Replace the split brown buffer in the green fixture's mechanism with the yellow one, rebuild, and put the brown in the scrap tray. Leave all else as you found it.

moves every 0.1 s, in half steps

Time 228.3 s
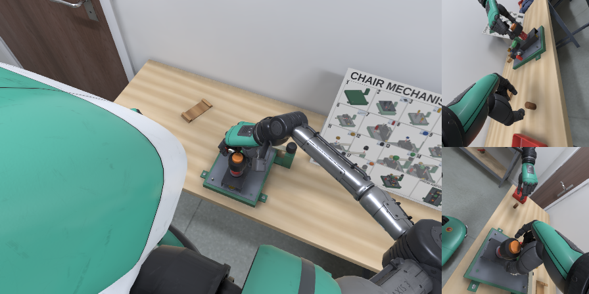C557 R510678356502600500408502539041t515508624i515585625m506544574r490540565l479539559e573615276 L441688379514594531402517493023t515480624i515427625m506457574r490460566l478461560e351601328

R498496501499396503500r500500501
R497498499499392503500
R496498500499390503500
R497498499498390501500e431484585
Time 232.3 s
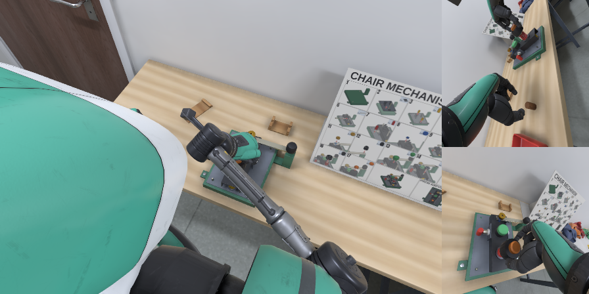C557 R510678354500600500581500559029t514516624i514575625m506545563r490543556l478542551e545644276 L441688379514594531402517493023t515480624i515427625m506457574r490460566l478461560e351601327

Rt503514498i502486498
R496500502497502499500t501505499i501495499
Rt499499500i500500499
R498500501500498500500t500499500i500501500
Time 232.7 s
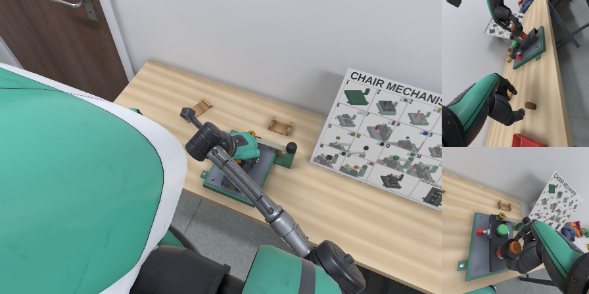C557 R510678355500600500581500558031t513515624i514576625m506545563r490543556l478542551e545644276 L441688379514594531402517493023t515480624i515427625m506457574r490460566l478461560e351601327

R497500499500492500500t500498500i500501500
R497500499500474500500t501498500i500502500
R498500501500454500500t500495500i500505500m500500501r500499501l500500501
R501500502500426500500t501494500i501508500m500499505r500498504l501498503e566470471
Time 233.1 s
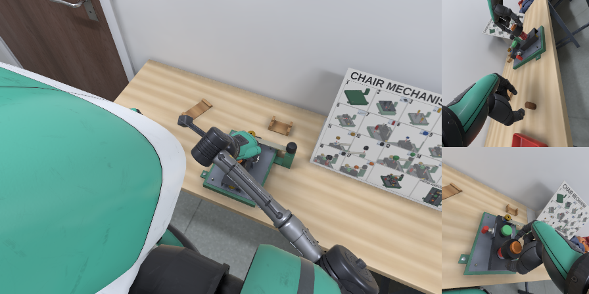C557 R509678355500600500565500576037t513511624i514580625m506545563r490543556l478542552e549643274 L441688379514594531402517493023t515480624i515427625m506457574r490460566l478461560e351601327

R502500504500404500500t501496500i501506500m500498507r500499503l501497504
R503500501500392500500m500499507r500498506l500499504
R500500500499390503500t501500500m500500506r500499504l500500503
R501498502501390502500r500500504l500500503
